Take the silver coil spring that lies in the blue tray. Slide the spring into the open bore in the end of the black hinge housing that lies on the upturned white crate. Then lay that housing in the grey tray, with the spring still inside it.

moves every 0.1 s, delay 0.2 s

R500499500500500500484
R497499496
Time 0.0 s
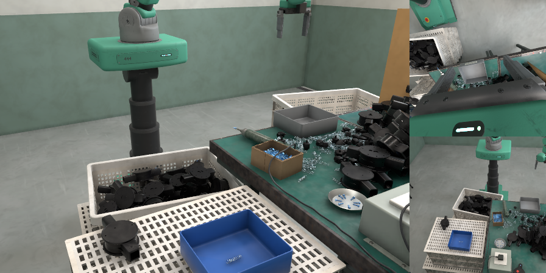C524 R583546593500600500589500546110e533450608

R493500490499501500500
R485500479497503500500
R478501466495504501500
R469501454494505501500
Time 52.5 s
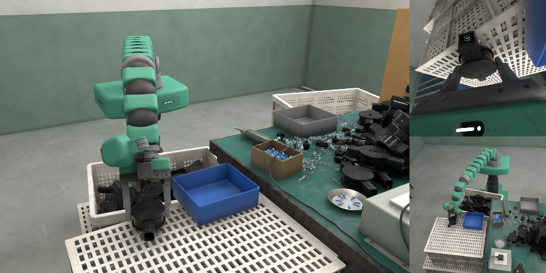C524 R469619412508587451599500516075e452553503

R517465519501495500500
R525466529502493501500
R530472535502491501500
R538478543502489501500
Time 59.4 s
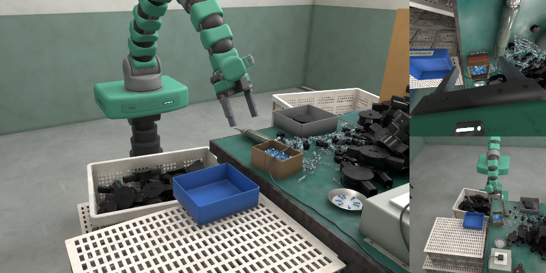C524 R527593490531591471571498570091e484498554

R453527463500510501500
R457532465499510501500
R461532468499510501500
R468526474499508501500
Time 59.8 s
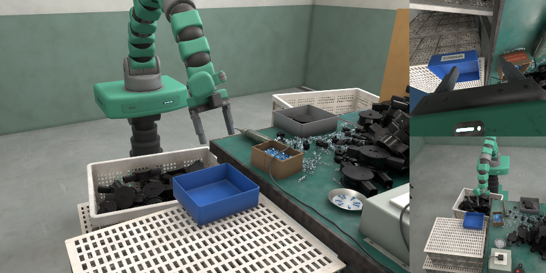C524 R507602474524591468581499558091e475504543

R476519480499506500500
R486511488
R493504494499501500500
hold
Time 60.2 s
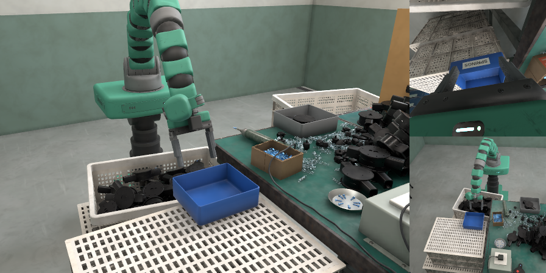C524 R494613464520592465587499549091e468513533

hold
hold
hold
R501502500
R502507498
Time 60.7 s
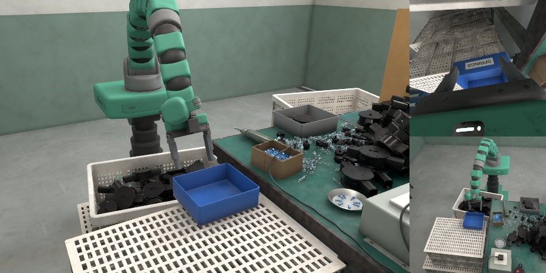C524 R493613463520591465587500549091e467514531

R503512496
R504515494
R507515491499502500500
R510511488498504500500
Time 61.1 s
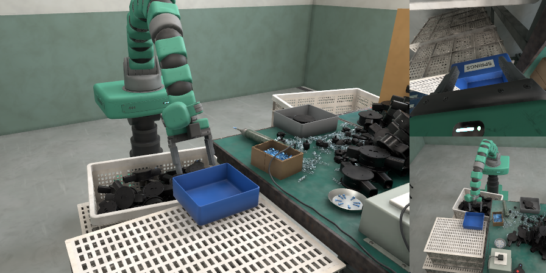C524 R494617462520591465587500549091e468517530

R513504488497508499500
R515500487497512498500
R517500488496515498500
R517501486495516498500
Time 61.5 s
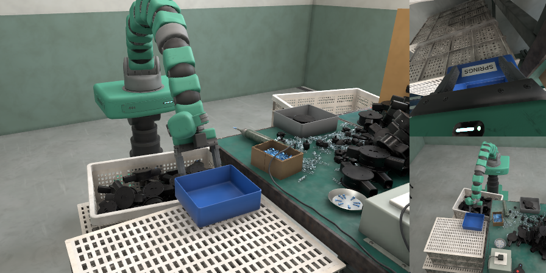C524 R499622457517590461591500541091e472524527

R518499482493517498500
R516499478493517498500
R516498471491516498500
R512500465490514498500
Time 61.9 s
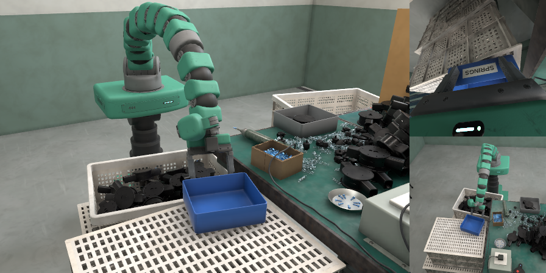C524 R506622450509587451598501519091e479530528

R507498460488510499500
R502499455487505499500
R497499455487498499500
R493500457488492499500
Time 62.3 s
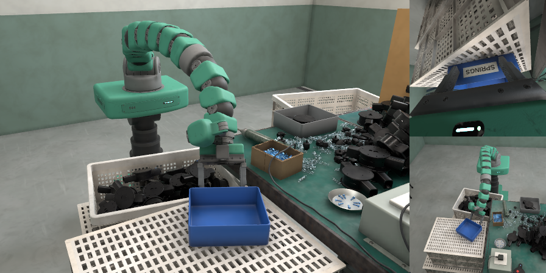C524 R511622435500579439600501502091e482543523

R492499463490487498500
R491499465491484498500
R491499470493482499500
R491499473495481499500
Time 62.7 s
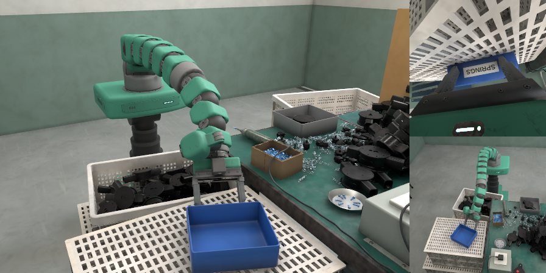C524 R509623417510569428599500514091e476555515

R491497479497484499500
R495498485498488499500
R497499490499490499500e489529492
R497500492499491499500e495517491
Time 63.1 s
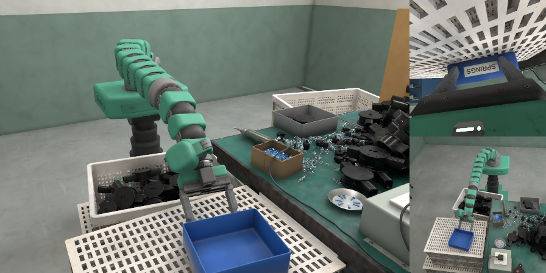C524 R506623407528566430593500537091e463569508

R498499494499493500500e497508494
R500497496
hold
hold
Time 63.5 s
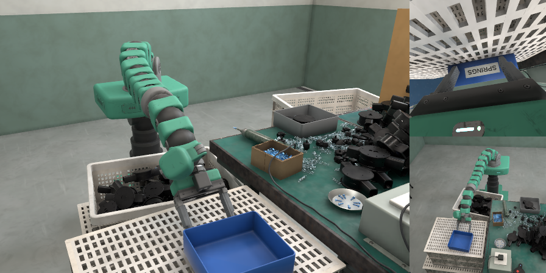C524 R505623404535565433588500547091e460578505

hold
R499496503e495487501
R497494507e490469502
R493487513499500499500
